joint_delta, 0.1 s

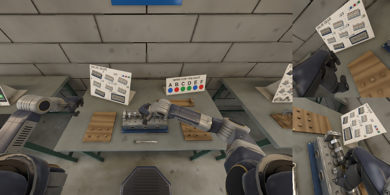R joints 33 55 -94 100 41 -58 24, 450 11 151, 0 0 -100, 69 72 0, 9, tips 18 30 106, 18 65 107, 6 43 74, -10 40 65, -21 39 58. L joints 93 63 -82 106 60 -68 9, 447 403 242, 0 0 -100, -100 -1 0, 20, tips 17 -22 106, 17 -72 108, 6 -43 74, -10 -40 66, -22 -39 60. Torso joints 684. Base. Head 0 49. Camera 112 1 743, 66 0 -75, 0 -100 0

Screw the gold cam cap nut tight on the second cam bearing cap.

R523507500493525512470501t500500500i500500500m500500500r500500501l500500501 L498500500500499500502501t500500500i500499500m500500500r500500500l500500500 B500500500
